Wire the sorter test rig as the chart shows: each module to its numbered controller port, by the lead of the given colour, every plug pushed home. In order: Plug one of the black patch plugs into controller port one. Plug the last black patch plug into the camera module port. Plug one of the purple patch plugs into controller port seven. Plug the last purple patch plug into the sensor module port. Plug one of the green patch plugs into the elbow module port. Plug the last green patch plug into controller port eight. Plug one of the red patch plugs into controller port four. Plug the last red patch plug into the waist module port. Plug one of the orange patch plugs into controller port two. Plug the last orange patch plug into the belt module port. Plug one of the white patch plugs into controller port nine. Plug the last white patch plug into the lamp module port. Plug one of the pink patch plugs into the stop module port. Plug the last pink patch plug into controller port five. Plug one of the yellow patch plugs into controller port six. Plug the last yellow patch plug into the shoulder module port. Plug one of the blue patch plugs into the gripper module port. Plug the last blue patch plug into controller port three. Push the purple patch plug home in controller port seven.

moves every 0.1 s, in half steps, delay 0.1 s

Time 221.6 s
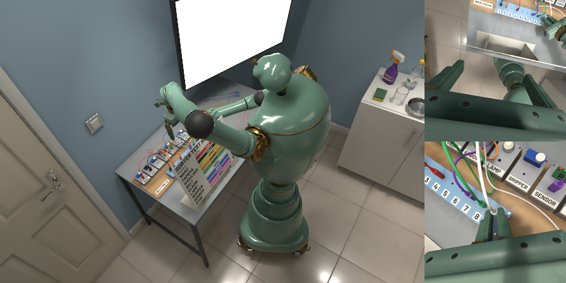C550 R444855551443582491483500599010e545793568 L444749477501600499559500581110e475675415

R501512498
R500512500
hold
hold
hold
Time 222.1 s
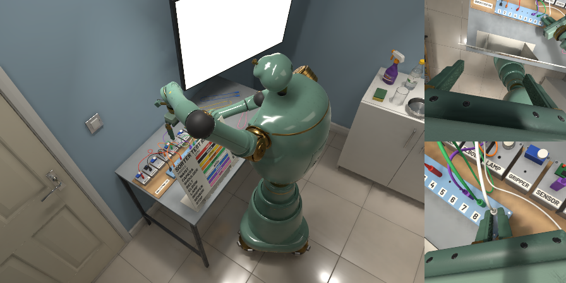C550 R444857551443581491483500599011e544793567 L444749477501600499559500581110e475675415

R500510500
R500514500
R500518500
R500518500
R500514500
hold
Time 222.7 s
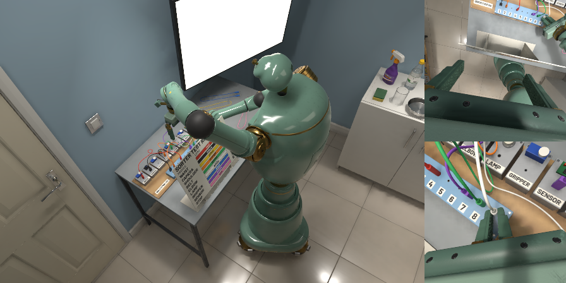C550 R444858551442581490483500599010e544793566 L444749477501600499559500581110e475675415

hold
R500506500
R500500500500500497517
hold
R500498500
hold
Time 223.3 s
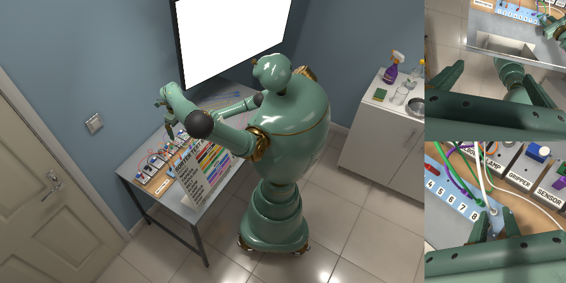C550 R444859551443582490483500599027e544793566 L443749477501600499559500581110e475675415

R503496500
R507492501
R513482503
R521468503
R529452504500500500523
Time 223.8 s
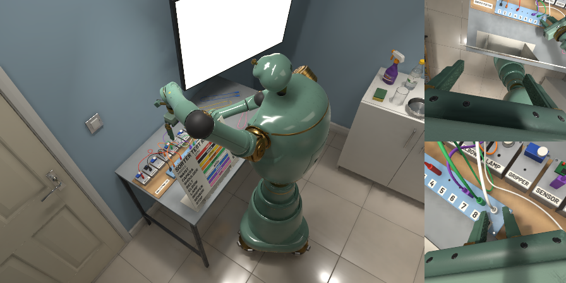C550 R445857551443582491483500599027e546794568 L443749477501600499559500581110e475675415

R533424505
R536400505501498498500e529482552
R536390507504494490500
R535396509507490482500
R520434507506492484500
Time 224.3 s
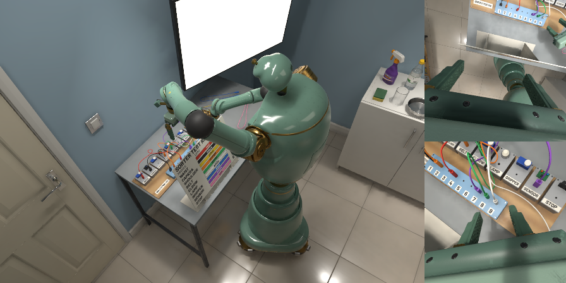C550 R454835553445583491482499598050e554791579 L444749477501600499559500581110e475674415

R507476504
R501498498500498497500
hold
R500498500
B503500507
